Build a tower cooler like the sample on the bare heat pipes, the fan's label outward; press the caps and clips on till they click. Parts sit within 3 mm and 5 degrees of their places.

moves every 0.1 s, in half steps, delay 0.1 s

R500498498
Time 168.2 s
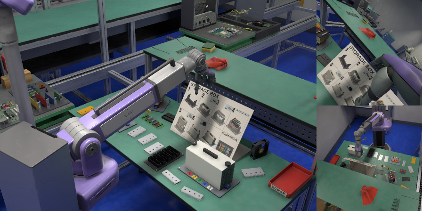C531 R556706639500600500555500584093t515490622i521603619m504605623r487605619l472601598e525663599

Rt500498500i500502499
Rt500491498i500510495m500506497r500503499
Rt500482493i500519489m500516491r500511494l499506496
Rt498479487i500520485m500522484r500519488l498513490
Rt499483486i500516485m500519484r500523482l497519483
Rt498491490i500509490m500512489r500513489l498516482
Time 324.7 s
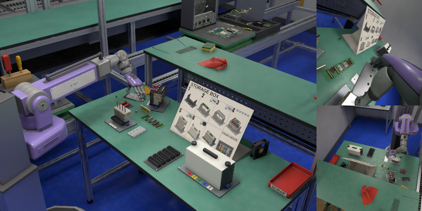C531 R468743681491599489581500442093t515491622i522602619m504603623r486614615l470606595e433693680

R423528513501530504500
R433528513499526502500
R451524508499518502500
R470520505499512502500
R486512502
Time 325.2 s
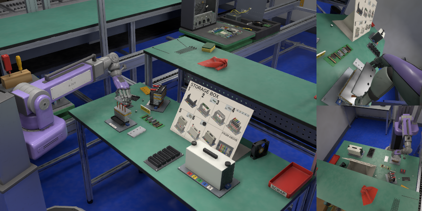C531 R451751684488599491566501425093t515491622i522602619m504603623r486614615l470606595e421700687

hold
hold
hold
hold
hold
R501500498
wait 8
R502506500502500500500
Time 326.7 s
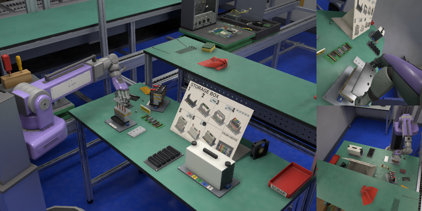C531 R450751684487599491565501424093t515491622i522602619m504603623r486614615l470606595e421700687

R502512500
R500514500
R500512500
R500510500
R501510498
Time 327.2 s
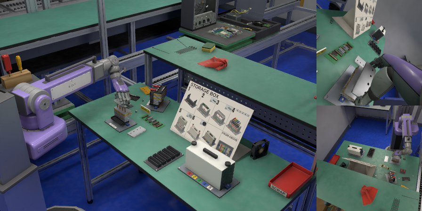C531 R451755685488599492565502424093t515491622i522602619m504603623r486614615l470606595e421703687

hold
hold
hold
R500508498
R500520500
R500530500
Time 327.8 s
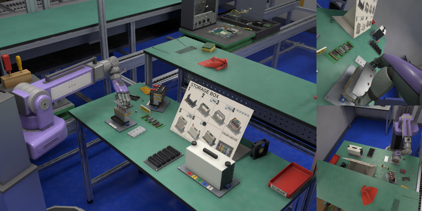C531 R451757685488599492565502424093t515491622i522602619m504604623r486614615l470606595e421705687

R500534498
R500528498
R500518498
R500508500
hold
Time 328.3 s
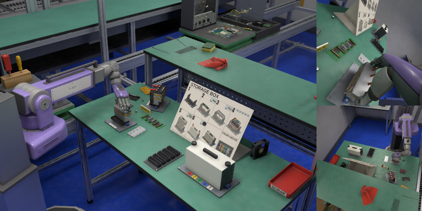C531 R450764685488599492565502424093t515491622i522602619m504604623r486614615l470606595e421710687

hold
R500500498
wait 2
Rt500507501i500494501m500499500r500502499l499501499
Rt500502500i500498500r500501500l500501500
Rt500499500i500501500m500501500
hold
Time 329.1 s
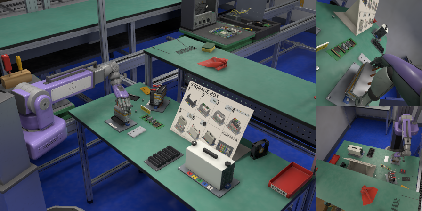C531 R450764685488599492565502424093t515492622i522603619m504604623r486615615l469607595e421711687

Rt500499500i500500499m500501500r500500499l500501499
Rt500499500i500501499m500501500r500502498
Rt500497500i500503498m500503499r500503497l500503497
Rt500493497i500507496m500506497r500505497l501504497
Rt500495497i500505497r501501499l501501499
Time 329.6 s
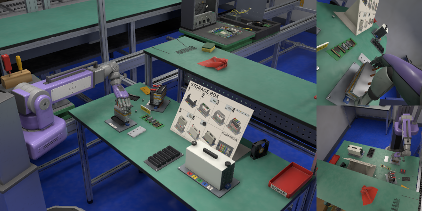C531 R450764685488599492565502424093t515488621i522606617m504607622r486617613l470609593e421711687

Rr501498501l501498501
Ri499500500r501496502l501497502
R500496500i499499501r500496502
R500492500r500497502l501499501
R500480498r500497502
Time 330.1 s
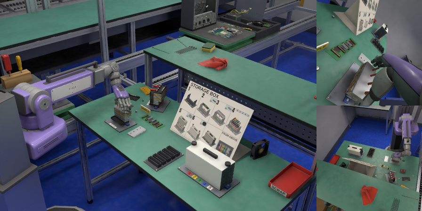C531 R450764685488599492565502424093t515484618i521610615m504611620r487615614l471608594e421710687

R500468498r500497502
R500460498
R501456498
R501462498
R500470498
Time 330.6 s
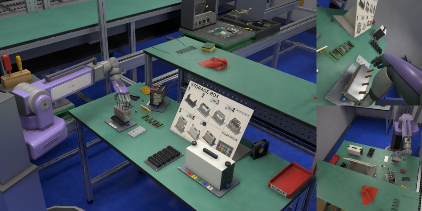C531 R450756685488599492565502424093t515484618i521609616m504611620r487612616l472607594e421704687

R500484500
hold
hold
hold
R507492519501490498500t500503502i500497502m500496502r500496502l500497502
R513486544501482498500t500506503i500493503m500493503r500492503l500494504
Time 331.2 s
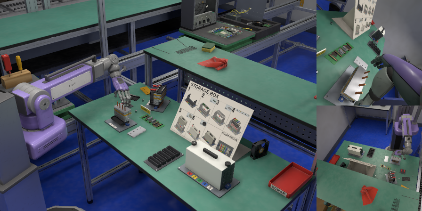C531 R451752685488599492565502424093t515484618i521609616m504611620r487611616l472607594e421701687

R522488569501472498500t500509503i500491504m500490503r500490503l500492505
R525494582503468497500t500510502i500490504m500489502r500490501l500492505
R529500590505464497500t500508501i500492503m500490500r500491500l500493504
R529504596505460497500t500505500i500494502m500490500r500491500
R530506602505458497500t500504500i500494502m500490500r500490500l500495502
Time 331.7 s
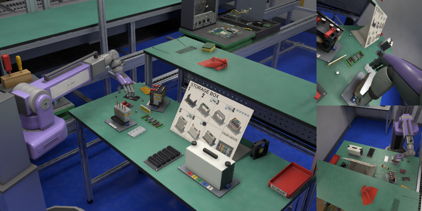C531 R457750704492599491583501445084t515497622i521596621m504596623r487596619l472596601e422700701

R532508601505458497500t500506500i500492502m500489500r500494500l501494503
R532508601505460497500t500508500i500491501m500495500r500495500l501492503
R532508601505460497500t500510500i500495501m500496500r500495500l500493502
R532506601506458499500i500497500m500499500l500498501
R532508601508458498500t500502500i500498500m500497500l500499501
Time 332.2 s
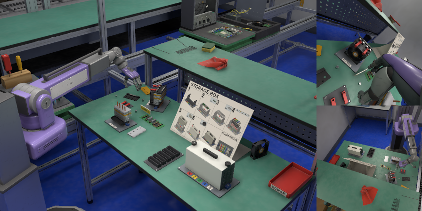C531 R465753730498600492597500477063t515507622i521586623m504584623r487586619l472586605e427702717

R532508601508458498500t500498500i500501500m500499500l500503499
R532508601508458498500t500501500i500499500l500499500
R533510599506458499500t500501500i500501500
R531516597506460500500t500506500i500497500m500499500
R530526593506462500500t500502500i500501500m500501500l500503499
